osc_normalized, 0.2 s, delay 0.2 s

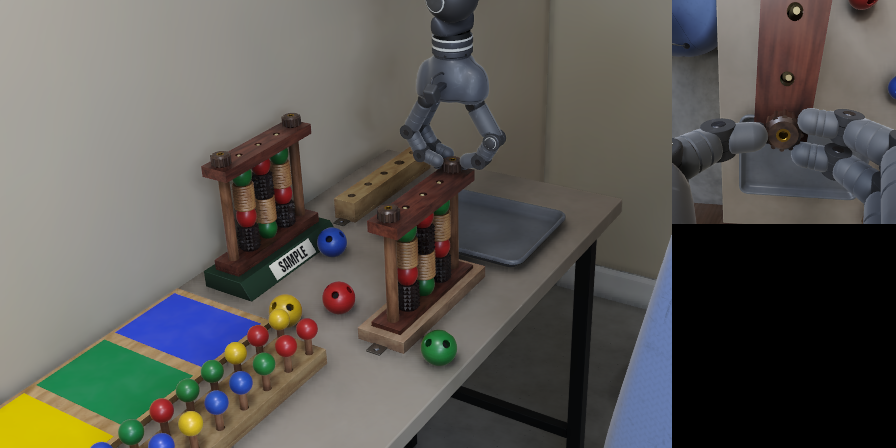R 610 -165 208, 1 0 -100, 98 18 1, 21, tips 0 -25 159, 15 20 160, -15 17 160. Base. Camera -247 945 840, 63 -62 -46, -73 -68 -7

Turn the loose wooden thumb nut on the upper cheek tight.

[0.000, 0.000, 0.000, 0.000, 0.000, 0.000, 0.63, 0.000, -0.022, 0.000, 0.000, 0.018, 0.001, 0.000, 0.017, 0.001, 0.000, 0.000, 0.000]
